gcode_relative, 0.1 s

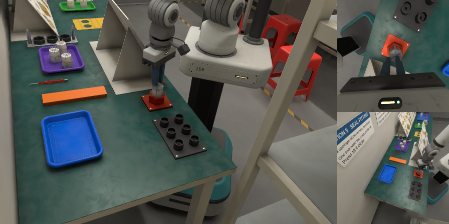R 345 -167 81, 0 -1 -100, 92 -40 0, 14. Camera 1114 -19 579, -77 -10 -62, -20 97 10

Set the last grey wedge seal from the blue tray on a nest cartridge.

G91 G1 X0.0 Y0.0 Z0.0 A0.0 B0.0 C0.0 S11.3
